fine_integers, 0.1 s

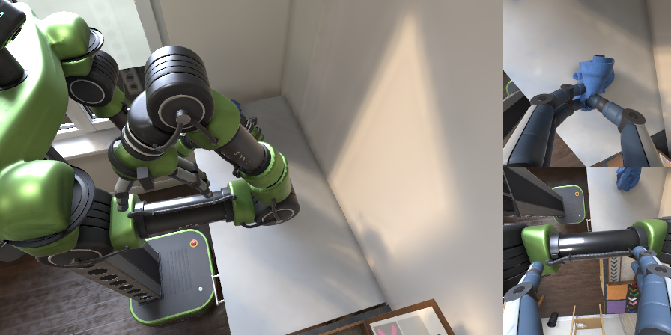R 255 -227 1485, 0 0 -100, 100 0 0, 126, tips 0 -75 146, 12 74 147, -12 74 147. L 528 133 1047, 17 0 -99, 86 -49 15, 0, tips 0 6 142, 12 -8 145, -12 -7 144. Base. Camera 342 -490 1925, 15 54 -83, 97 -25 1
25459,-22696,148487,-22199,-22203,19,12610,0,-7484,14560,1151,7361,14675,-1152,7361,14675,52755,13287,104708,26309,15359,2265,0,0,649,14174,1151,-825,14461,-1152,-705,14431,0,0,0

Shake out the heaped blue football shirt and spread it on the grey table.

25450,-22692,148491,-22198,-22200,11,12610,0,-7483,14560,1151,7360,14675,-1152,7360,14675,53550,12752,109755,25973,15165,3017,0,0,-632,13545,1152,449,13865,-1152,437,13917,0,-9,-2
